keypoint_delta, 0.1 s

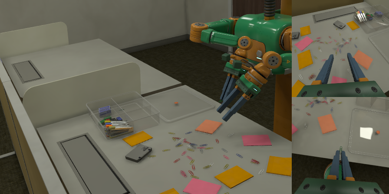R 254 615 1334, -42 88 -24, -51 -1 86, 6. L 203 555 1080, -68 73 -5, -15 -7 99, 45. Camera 668, -4 40 92, 100 10 0

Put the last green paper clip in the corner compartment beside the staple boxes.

R492498502498500504502500496 L500500500
